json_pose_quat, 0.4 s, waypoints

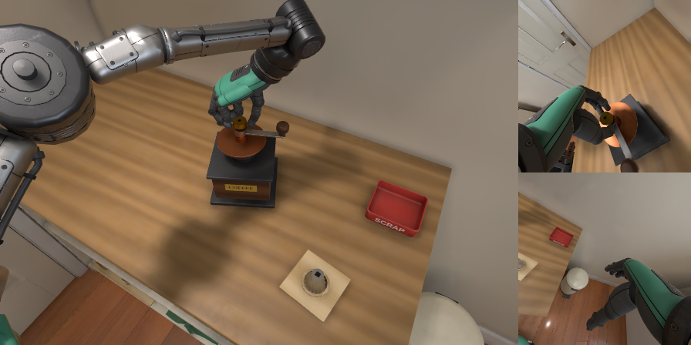R 441 -171 1131, 0 0 -100, 100 0 0, 96, tips 15 -12 123, 21 106 124, 4 106 125, -13 107 122, -28 104 102. L 568 367 1019, 0 0 -100, 58 -81 0, 28, tips 15 -25 125, 25 -69 126, 5 -69 125, -10 -42 57, -22 -42 51. Base. Camera 270 3 1429, 43 46 -78, 70 -71 -3
{"right": {"position": [0.441, -0.171, 1.131], "rotation": [0.000, -0.707, -0.707, -0.001], "gripper": 0.096, "thumb": [0.015, -0.012, 0.123], "index": [0.021, 0.106, 0.124], "middle": [0.004, 0.106, 0.125], "ring": [-0.013, 0.107, 0.122], "little": [-0.028, 0.104, 0.102]}, "left": {"position": [0.568, 0.367, 1.019], "rotation": [0.001, -0.952, -0.306, 0.000], "gripper": 0.028, "thumb": [0.015, -0.025, 0.125], "index": [0.025, -0.069, 0.126], "middle": [0.005, -0.069, 0.125], "ring": [-0.010, -0.042, 0.057], "little": [-0.022, -0.042, 0.051]}, "base": [0.000, 0.000, 0.000]}

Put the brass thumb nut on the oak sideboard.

{"right": {"position": [0.441, -0.170, 1.131]}, "left": {"position": [0.567, 0.366, 1.018], "rotation": [0.001, -0.992, 0.127, 0.000], "gripper": 0.036, "thumb": [0.015, -0.021, 0.125], "index": [0.024, -0.072, 0.126], "middle": [0.007, -0.072, 0.125], "ring": [-0.010, -0.041, 0.064], "little": [-0.021, -0.040, 0.056]}}
